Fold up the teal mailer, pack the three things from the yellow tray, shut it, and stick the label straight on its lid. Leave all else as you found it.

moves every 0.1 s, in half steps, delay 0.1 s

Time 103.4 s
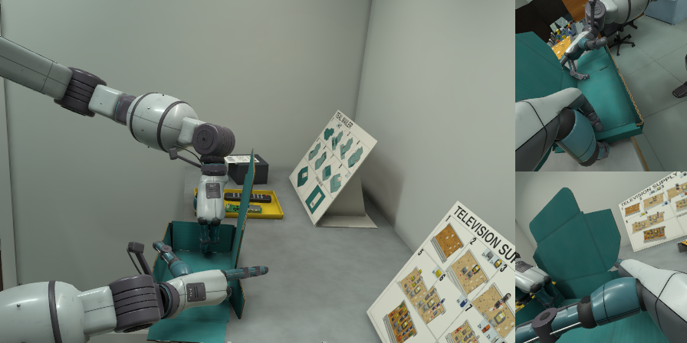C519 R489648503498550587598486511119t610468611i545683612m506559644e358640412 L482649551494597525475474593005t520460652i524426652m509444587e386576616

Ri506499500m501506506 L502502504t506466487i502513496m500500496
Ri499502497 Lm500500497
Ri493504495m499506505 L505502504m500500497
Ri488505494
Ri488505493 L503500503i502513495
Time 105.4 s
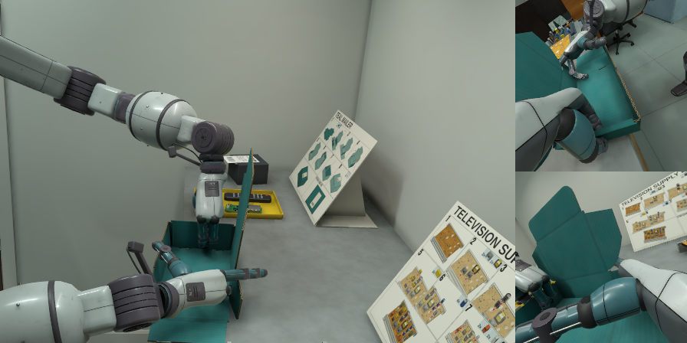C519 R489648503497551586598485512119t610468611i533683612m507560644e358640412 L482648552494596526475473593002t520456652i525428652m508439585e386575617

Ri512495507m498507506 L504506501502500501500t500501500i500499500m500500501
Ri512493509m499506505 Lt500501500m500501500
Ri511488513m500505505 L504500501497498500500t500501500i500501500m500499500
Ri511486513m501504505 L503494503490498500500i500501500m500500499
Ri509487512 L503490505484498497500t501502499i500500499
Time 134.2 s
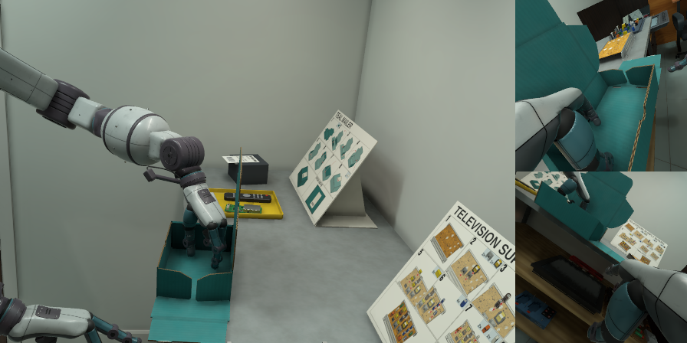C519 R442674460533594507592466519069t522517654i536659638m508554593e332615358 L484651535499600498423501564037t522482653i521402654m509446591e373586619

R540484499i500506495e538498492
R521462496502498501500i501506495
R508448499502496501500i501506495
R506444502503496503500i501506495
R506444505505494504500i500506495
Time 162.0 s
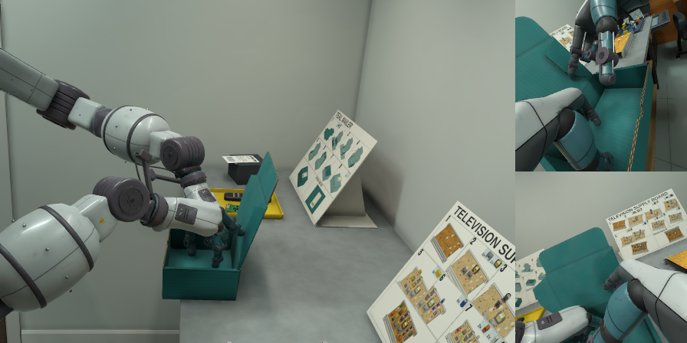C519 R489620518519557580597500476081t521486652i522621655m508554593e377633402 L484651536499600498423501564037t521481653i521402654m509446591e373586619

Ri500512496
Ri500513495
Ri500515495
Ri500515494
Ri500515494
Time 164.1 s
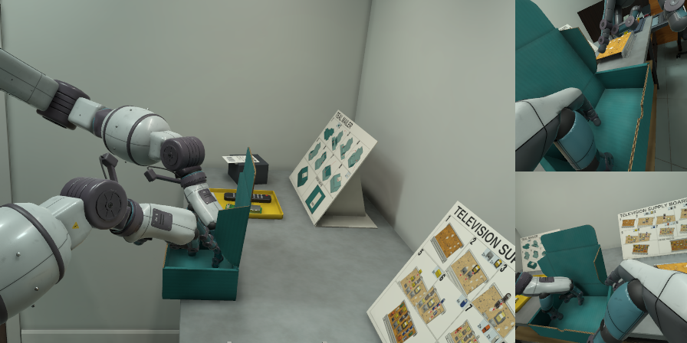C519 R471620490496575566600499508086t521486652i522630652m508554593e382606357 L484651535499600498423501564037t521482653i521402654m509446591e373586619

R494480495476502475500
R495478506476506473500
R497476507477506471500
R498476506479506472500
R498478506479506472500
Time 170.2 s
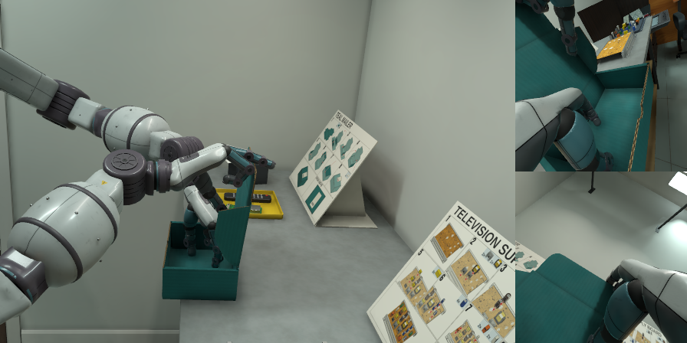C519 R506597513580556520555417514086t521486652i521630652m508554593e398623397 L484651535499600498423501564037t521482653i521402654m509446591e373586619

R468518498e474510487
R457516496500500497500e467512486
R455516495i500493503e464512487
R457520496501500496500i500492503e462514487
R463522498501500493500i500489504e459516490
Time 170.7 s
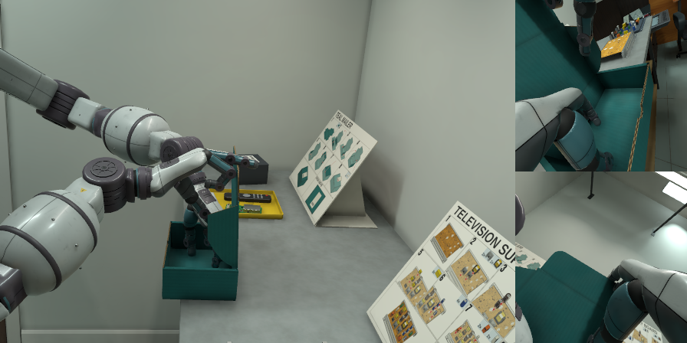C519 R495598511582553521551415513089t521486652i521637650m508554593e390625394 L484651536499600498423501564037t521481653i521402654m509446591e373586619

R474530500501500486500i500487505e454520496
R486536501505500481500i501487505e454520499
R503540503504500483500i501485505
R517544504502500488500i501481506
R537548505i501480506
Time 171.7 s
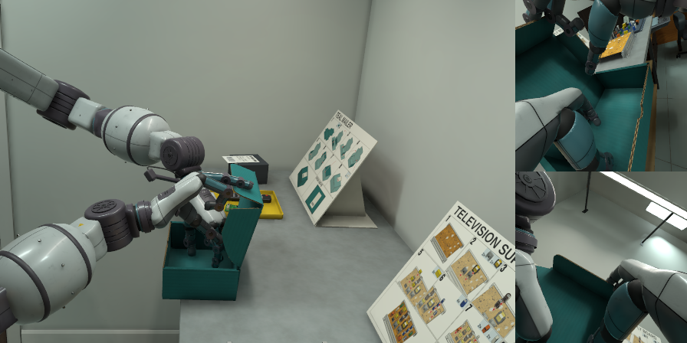C519 R501608513590537522536407509080t521486652i522621655m508553592e384629397 L484651535499600498423501564037t521481653i521402654m509446591e373586619

R523542500497500510500m501502502
R506544499495500516500i501491502
R488534496495500522500
R475522493494500526500
R474516491492500529500m499500500
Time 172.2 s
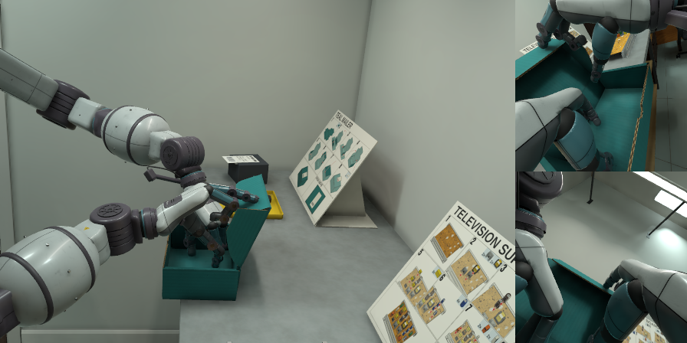C519 R500615512585549521547413512083t521486652i523623654m509555594e384629396 L484651535499600498423501564037t521481653i521402654m509446591e373586619

R477518494492500532500m499499499
R490516497494500523500
hold
R504510501i500493501
hold
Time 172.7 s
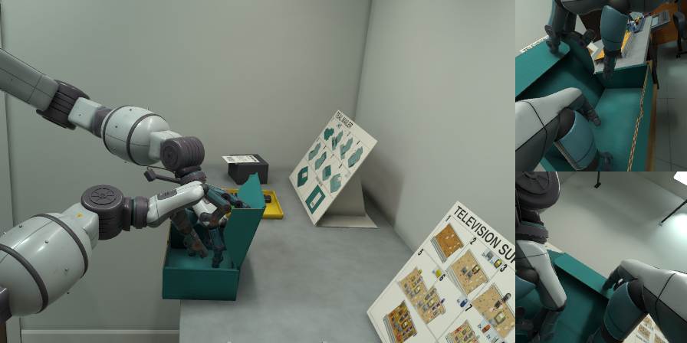C519 R495617511577561519559420515079t521486652i522618656m508554593e385628394 L484651535499600498423501564037t521481653i521402654m509446591e373586619

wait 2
Ri500496501
R501506498499500504500t500506502i499493502
R472490493498500512500t500510502i499496500e504490480
R439472486495498519500t500512501i499494499e502486466
R417462484494496521500t500511500e499484463
R417464484492496522500t500507499i500495499e498486470
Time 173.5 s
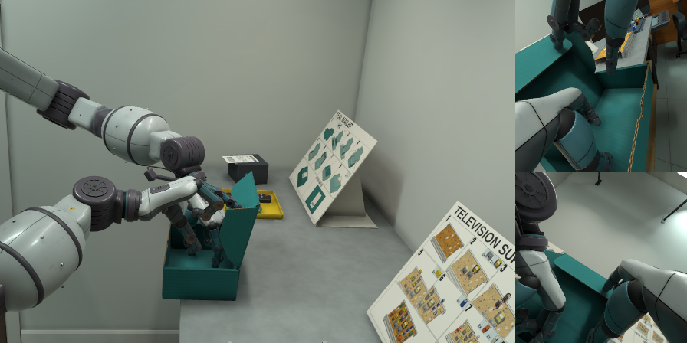C519 R486613509572567519564425517066t521497655i521613655m508554593e385625389 L484651535499600498423501564037t521482653i521402654m509446591e373586619

R433474487493494525500t500505499i500492500e509484474
R450488488491490526500t500507500i500490500
R468506489487484528500t500509500i500490500 L493540502
R480514489487482528500t500511500i500498500
R488520490487482528500t500509500i500497500
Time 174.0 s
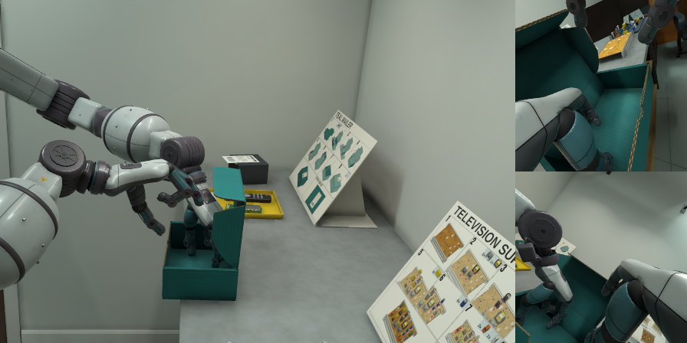C519 R471610505555581519576442529048t521509653i521601655m508554593e389619381 L484651535499600498423501564037t521481653i521402654m509446591e373586619

R489522491488482531500t500505500i501492499m500500499
R488522493488480531500t500499500i500500499m501500500
R488522493489480530500t500501500i500501500
R486522491489480530500t500502500m500500501
R489520491487482528500e539462480
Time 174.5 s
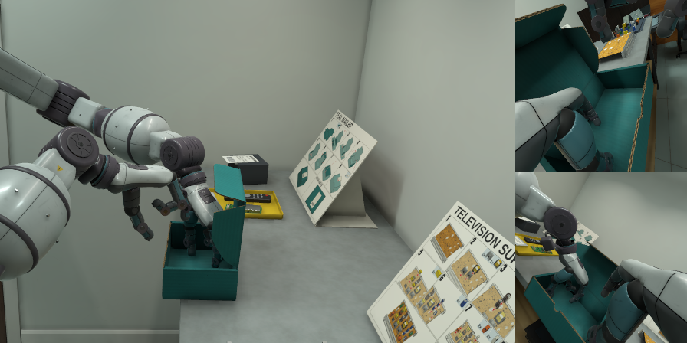C519 R465615503531594516581465547042t522515654i521600655m509554593e398610374 L484651535499600498423501564037t521481653i521402654m509446591e373586619

R495514493492488519500i500499500e529472487
Re512488494
hold
hold
hold
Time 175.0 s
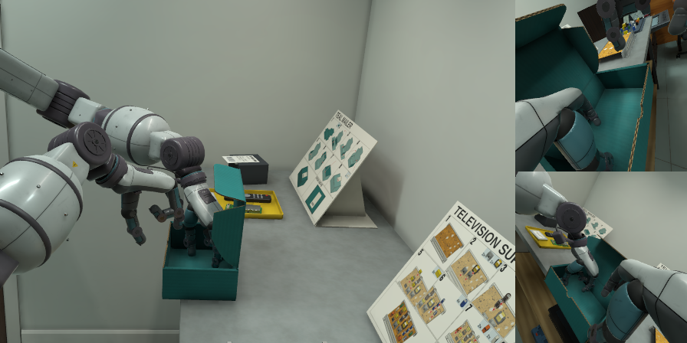C519 R463618502520597513580476555040t522517653i521599655m508554593e402607373 L484651535499600498423501564037t521481653i521402654m509446591e373586619

hold
R518514512496496505500 L489496504503500505500t500504501i500497501
R532522524492492509500 L482454506505498504500t500515502i500486502m500500501
R540524530491488511500 L477414510503494500500t500527500i501479500
R535524526493488512500 L471400517500490497500t501522500i501478499m500500501
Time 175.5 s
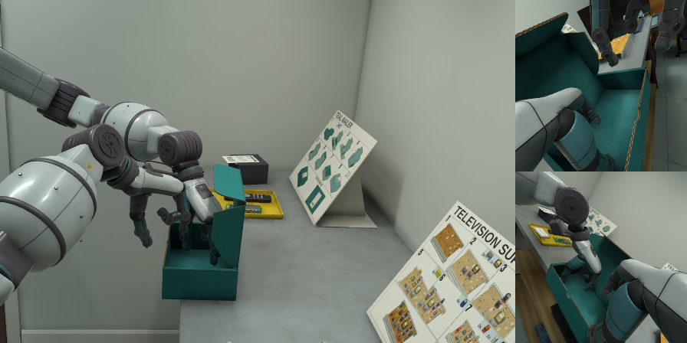C519 R468620505515598510578482559039t522517653i521599655m508554593e407606377 L482642537499600499422500562059t521496654i521388656m509446592e371583623

R530532524493488512500 L462428528493484502500t500518497i501482497m500500501e462468541
R530530524493488512500 L464452538484480507500
R535528526492488509500 L469470547478478511500
R541534528491488511500 L471482551476476514500
R559540532490484512500 L470486553473476514500
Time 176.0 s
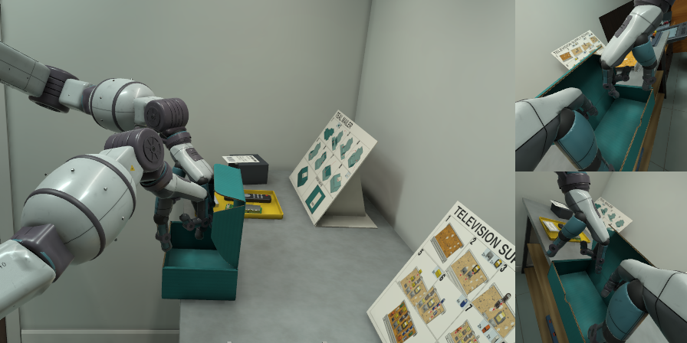C519 R477627512504600503573495569039t522517653i521599655m508554593e416604386 L473628546495599486412503548084t521514652i522372653m509446593e359578633

R570546531490484512500 L472484554471476513500
R550562520494490508500 L477488554473476511500
R518578507 L487492554474476513500
R498574496 L503496557474474513500
R495558496e484514495 L519496559474474510500
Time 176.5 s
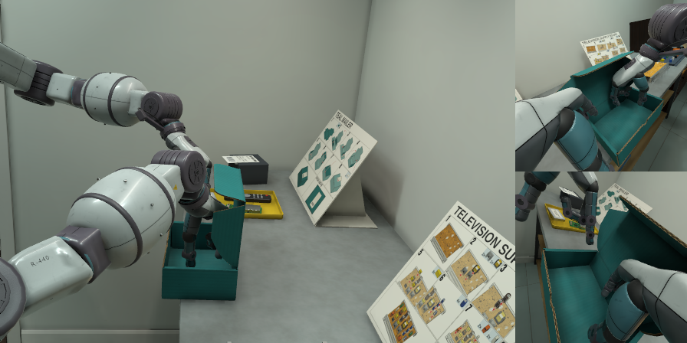C519 R486642516498600498567503574039t522517653i521599655m508554593e420605394 L469624559491592461404502526085t521514652i522372653m509446593e346575639

R498546499 L528502561475474508500
R498540499 L529504562475474508500e482498506
R497526500 L526504563475472508500
L525502559477474507500
L514504537483484505500
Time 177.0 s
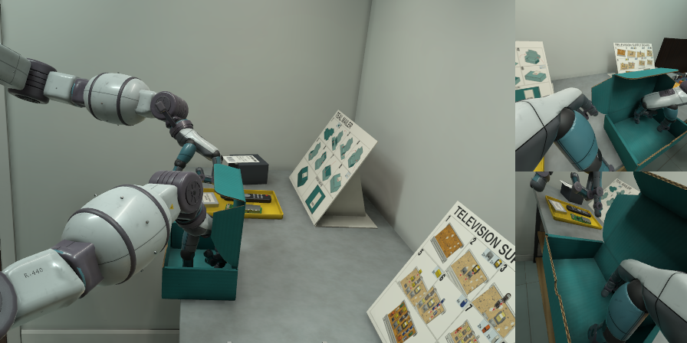C519 R486649516499600499567502574039t522517653i521599655m508554593e418606394 L476623574497580441400498503085t521514652i522372653m509446593e342576640

Ri500501500
hold
hold
hold
hold
Ri501500500 L497502500
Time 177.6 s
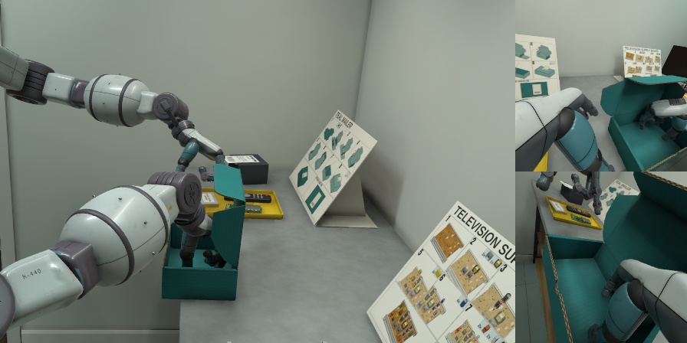C519 R486649516499600499567501574039t521517654i521599654m508554593e418606394 L477623576498578438400498501085t521514652i522372653m509446593e341576640

L496502499
L496502499
hold
hold
hold
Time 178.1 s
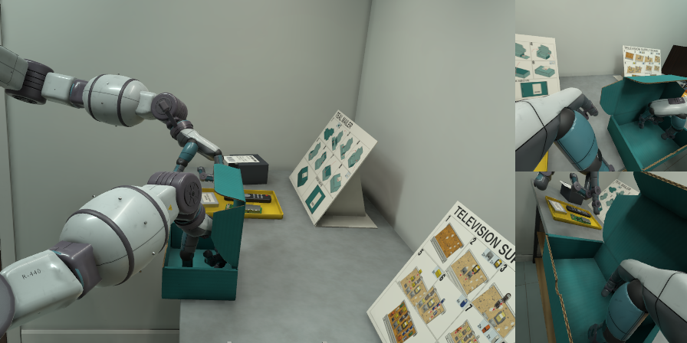C519 R486649516499600499567501574039t521517654i521599655m508554593e418607394 L476623575498578438400498501085t521514652i522372653m509446593e341576641

Ri501500501
hold
R498512499
R498518499
R498524499
R498526499
R498528499i500502500
R498530499
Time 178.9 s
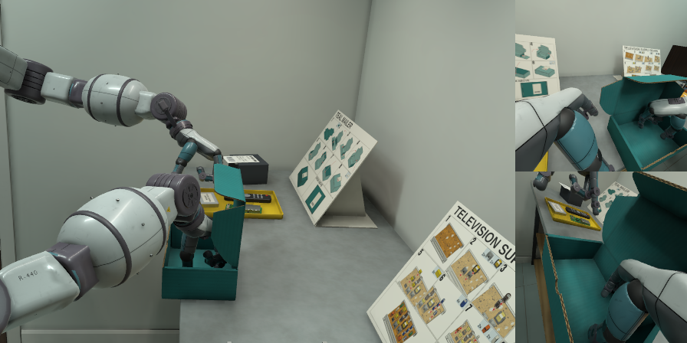C519 R487649516501600501567499574039t521517653i521598655m508554593e417607393 L475623575498578438400498501085t521514652i522372653m509446593e341576641

hold
hold
R497530497i501503501
hold
L519500502
Ri501504501 L547498502497498497500
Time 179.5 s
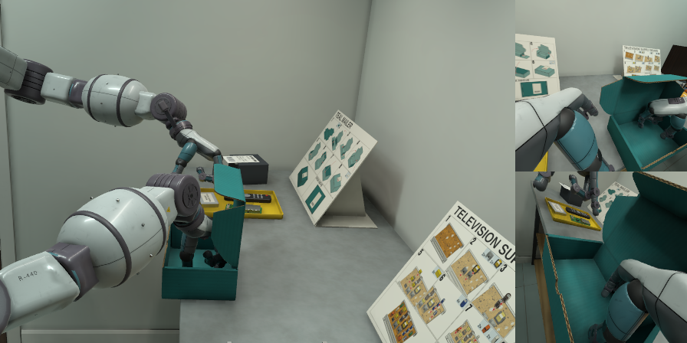C519 R486649516501600501567499574039t521517653i521598654m508554593e417607393 L476623575498578438400498501085t521514652i522372653m509446593e341576640

R498532499 L565498496495498496500
L557500484493500497500
L537502473490504500500
L518502465487506500500
R498530499t500500499 L508502468490504500500
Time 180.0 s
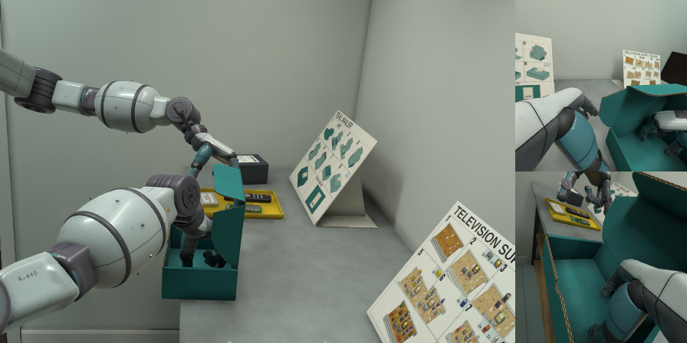C519 R487649516501600501567499574039t521517653i521598655m508554593e417607393 L487622570498573432400499503085t521514652i522372653m509446593e351582634

Ri501505500 L504502483
hold
L504502501
hold
Rt500500501i500505501
R498530499 Li499498499
R498532499i500506501 L506502502
L507502503i499497499
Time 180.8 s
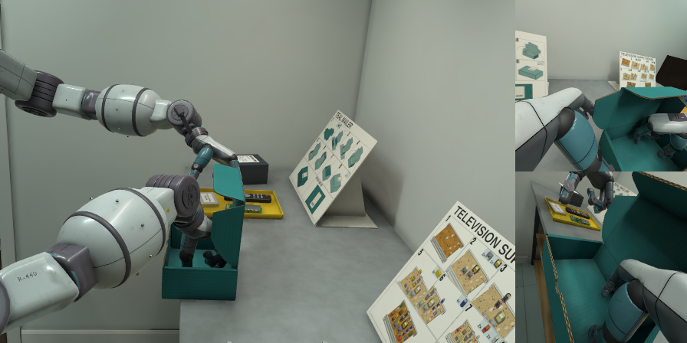C519 R487649516501600501567499574039t521517653i521598654m508554593e417607393 L487622567498572431400500503085t521514652i521372653m509446593e351583633

hold
Li500498499
Ri501507501 Li501500500
hold
L504504501
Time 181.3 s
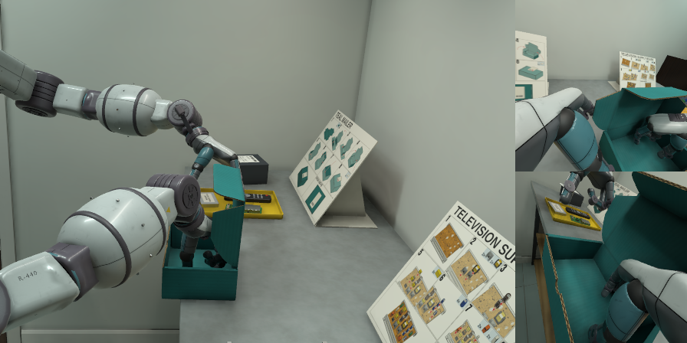C519 R487649516501600501567499574039t521517653i522598654m508554593e417607393 L487622568497572431400500503084t521514652i522373654m509446593e351583633

L497504500i500497499
L480504499497500500500i500496499
Ri500508501 L463504498493500499500e462496515
L454506499492500501500i500497499
L456506498492500501500
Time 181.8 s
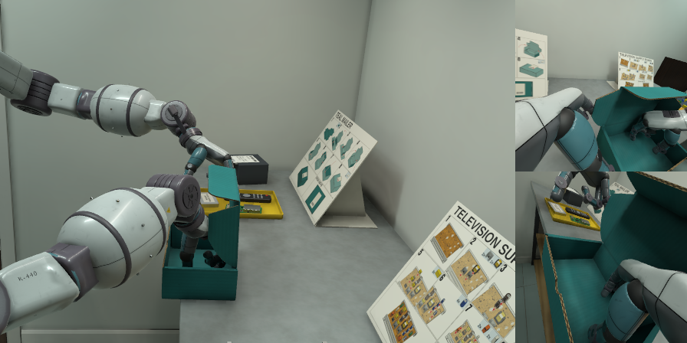C519 R487649516501600501567499574039t522517653i522598655m508554593e417607393 L480622567498570429400500503086t521514652i522368652m509446593e345582636

L458510489489496501500i500501500
Ri500509501 L461510478487492500500i500503501
L466510472487488500500i500505502
Rt500499500 L472510465487486500500i500507503
Ri500510500 L482508459487484500500i500508503
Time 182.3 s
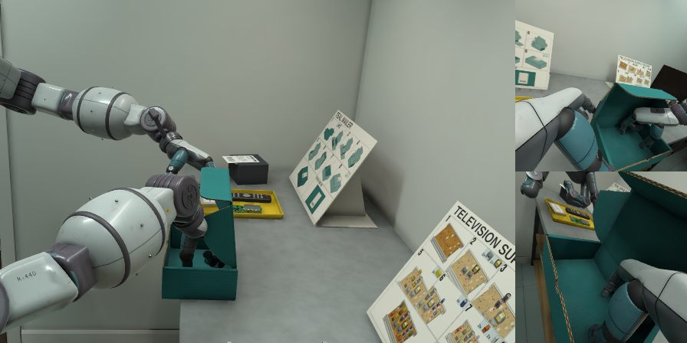C519 R486649516501600501567498574039t521517653i521598655m508554593e417607393 L470623561504563422400501495088t521514652i521365651m509446593e334583638

L491506454489482501500i501509503
L501502452492480501500i501509503
Ri500510500 L509498451494480501500
L515496450497480500500i502506502
Ri500511500 L520496450498480499500i502505502
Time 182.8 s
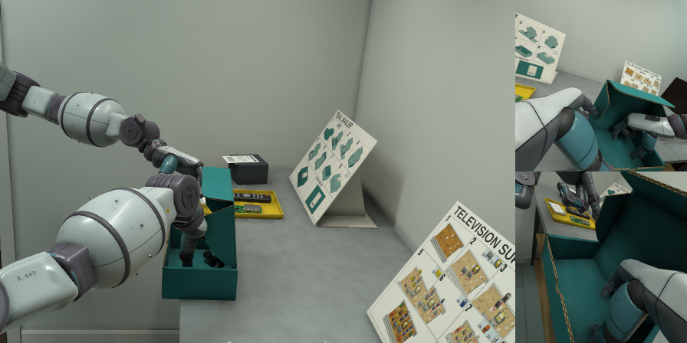C519 R486649516501600501567498574039t521517653i521598655m508554593e417607393 L470623550518558420403500478084t521514652i521372653m509446593e331587636

L525498451500480500500
L531500456500480500500i502501501e513568449
L539500462500482500500e520562447
L544502468500486500500i501499499
Rt501497501 L547502474500488500500i501498499
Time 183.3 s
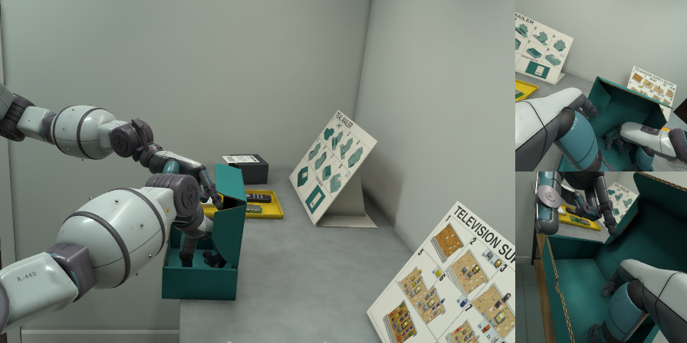C519 R486649516501600501567499574039t521518653i521599655m508554593e417607393 L477621539531557424407500462083t521514651i522375654m509446593e334602624

L549506478500490500500
Ri500511500 L551508482500492500500i501493498
Rt502497500 L547508489500494500500i500491497
L531506494i500490496
Rt502496500 Li500491497
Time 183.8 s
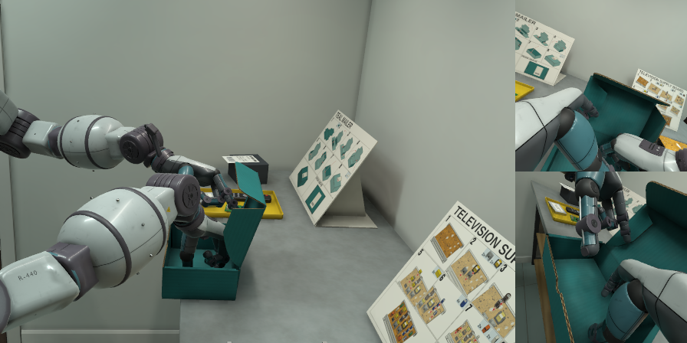C519 R487649516501600501567499574038t522518653i521599654m508554593e417607393 L487622536535557426410500456083t521514651i522376654m509446593e342609615

Li500490496
Li500489496
Rt501495500
Rt501495500 Li501490496
Rt501495500i500509500 Li501490496
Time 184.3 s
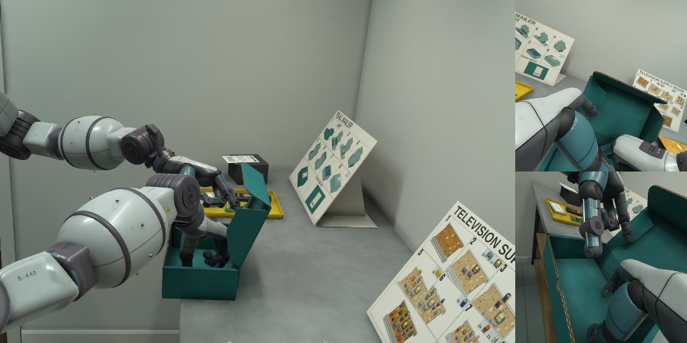C519 R486649516501600501567499574040t523517653i521600654m508554593e417607393 L487622535536557426410500456085t521514651i522372653m509446593e342609615

hold
hold
Li500491496
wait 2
Rt501498501i500508501
Li499491496
Rt500499501i500505501
Rt499504500i501497500m500500499
Rt499509499i501492499m500499496
Rt499513498i502488499
Rm500500496
